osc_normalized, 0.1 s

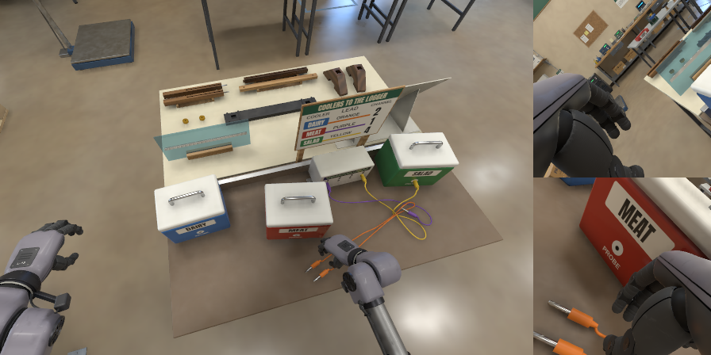R 333 -256 838, -5 7 -100, 96 27 -3, 24, tips 15 27 124, 22 67 125, 5 66 125, -11 40 66, -27 38 60. L 490 395 1075, 38 8 -92, -92 17 -36, 40, tips 15 -19 124, 23 -75 126, 5 -74 125, -13 -75 122, -34 -75 110. Base. Head -15 60. Camera 224 -17 1659, 48 -13 -87, -26 -97 0

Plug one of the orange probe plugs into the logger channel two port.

[0.007, 0.026, -0.007, 0.002, -0.001, 0.026, 0.50, 0.000, 0.000, 0.000, 0.000, 0.000, 0.000, 0.000, 0.000, 0.000, 0.000, 0.000, 0.000, 0.000, 0.000, 0.000, 0.000, 0.000, 0.000, 0.000, 0.000, 0.000, 0.16, 0.000, 0.000, 0.000, 0.000, 0.000, 0.000, 0.000, 0.000, 0.000, 0.000, 0.000, 0.000, 0.000, 0.000, 0.000, 0.000, 0.000, 0.000, 0.000, 0.000]
